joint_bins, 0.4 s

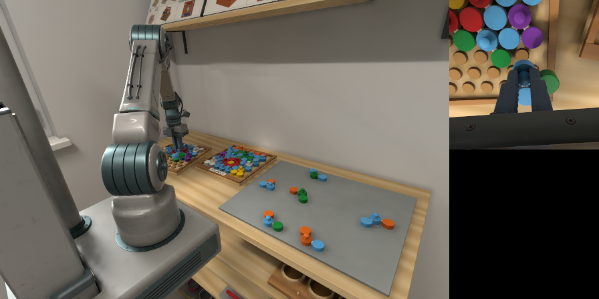R joints -43 44 7 92 -6 44 37, 436 412 88, -1 0 -100, 26 -97 0, 13. Torso joints 540. Base. Camera -123 -471 524, 63 66 -41, 69 -72 -9

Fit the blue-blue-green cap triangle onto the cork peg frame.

108 170 142 43 116 172 95 0 128 128 128 128
